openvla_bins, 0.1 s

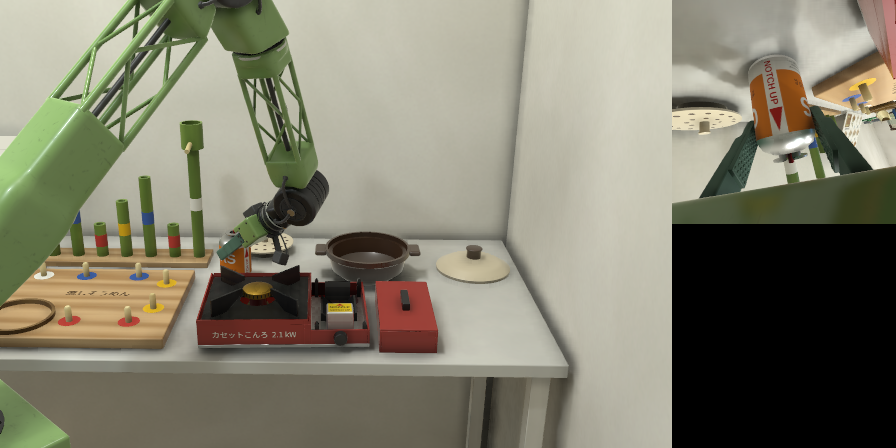R -217 53 1553, -62 44 64, -59 28 -76, 65. Base. Camera 668, 1 -94 -35

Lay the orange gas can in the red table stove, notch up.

128 125 127 128 128 128 127 128 128 128
